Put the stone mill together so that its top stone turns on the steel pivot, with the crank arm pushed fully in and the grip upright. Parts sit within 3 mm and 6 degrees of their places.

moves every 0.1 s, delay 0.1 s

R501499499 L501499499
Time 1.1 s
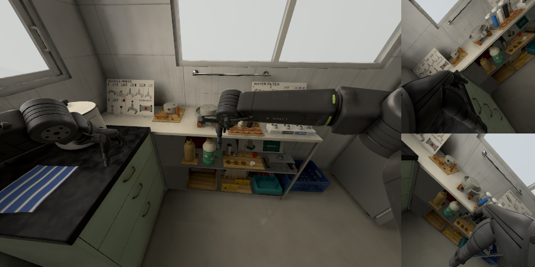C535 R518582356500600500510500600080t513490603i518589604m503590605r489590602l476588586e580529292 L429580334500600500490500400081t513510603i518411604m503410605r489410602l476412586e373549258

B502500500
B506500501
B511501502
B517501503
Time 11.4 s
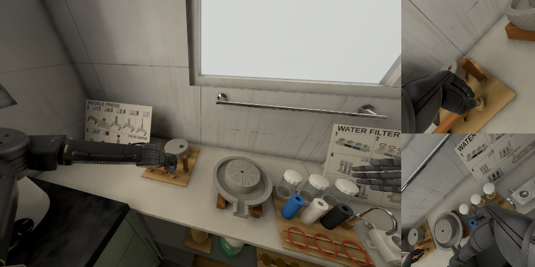C535 R588559298416540537553575540080t513490603i518589604m503590605r489590602l476588586e625563208 L467623352500600500467500406004t513470604i518454605m503453606r490459602l477457592e398548297

L517444496499503500500
L527442493499504500500t500491497i499505498
L534445492500504500500t500490497i499506498
L545457489500504500500
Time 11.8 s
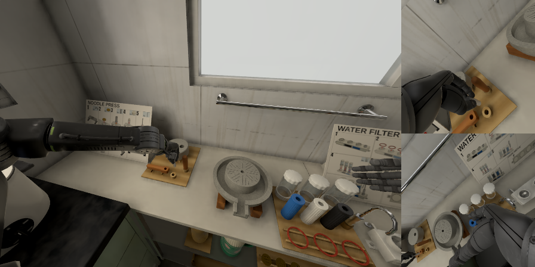C535 R588559298416540537553575540080t513490603i518589604m503590605r489590602l476588586e625563208 L472605351500600500465500406004t513470604i518454605m503453606r490459602l477457592e399538296

L554471487m501505498e538477516
L561485486500503499500e546482520
L563494485e551487521
L564498485500503499500e554494521
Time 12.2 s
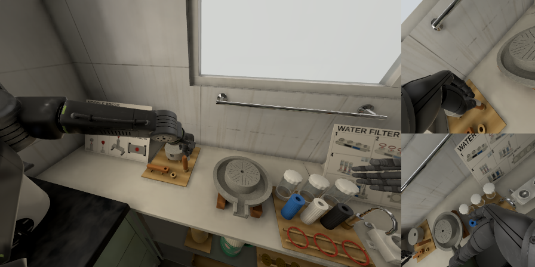C535 R588559298416540537553575540080t513490603i518589604m503590605r489590602l476588586e625563208 L490593347500600500461500408004t513469604i518454605m503452606r490459602l477457592e411530300

L564500484e556496518
R498499499 L564501484500503499500e558498515
L564500484e559500512
L563501485501503499500e559502508
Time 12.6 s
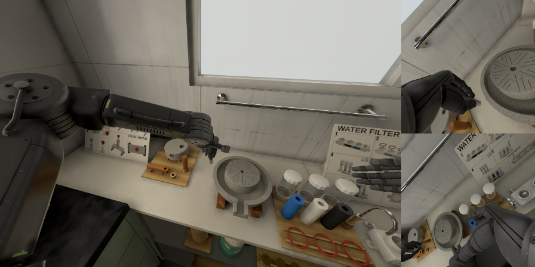C535 R588559298416540537553575540080t513490603i518589604m503590605r489590602l476588586e625563208 L513593341500600500458500409004t513469604i518454605m503452606r490459602l477457592e431528307

L561501485e557504505
L552502487e549506502
L540502490e539505500
L523502494
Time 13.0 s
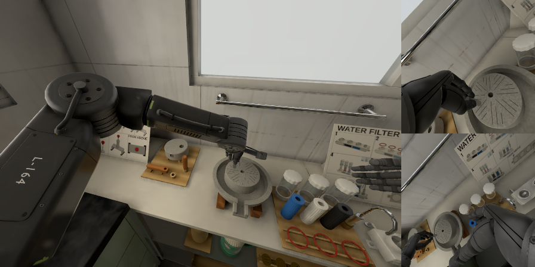C535 R588559298416540537553575540080t513490603i518589604m503590605r489590602l476588586e624563208 L534594336500600500456500410004t513469604i518454605m503452606r490459602l477457592e450528308

hold
hold
hold
hold
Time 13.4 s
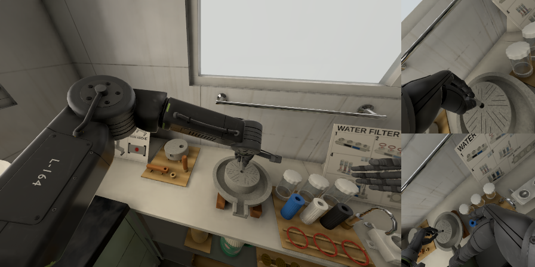C535 R588559298416540537553575540080t513490603i518589604m503590605r489590602l476588586e625563208 L540594335500600500456500410004t513469604i518454605m503452606r490459602l477457592e456529308

hold
hold
L499504499502500502500
L500507498503500504500
L500509498503500504500
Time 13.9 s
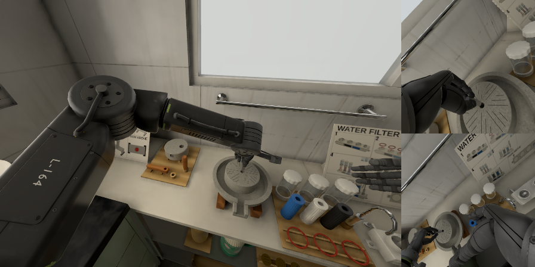C535 R588559298416540537553575540080t513490603i518589604m503590605r489590602l476588586e625563208 L540595335499600501456501410004t513469604i518454605m503452606r490459602l477457592e456529308

L500507498
L499506499
L498507499
L498509499
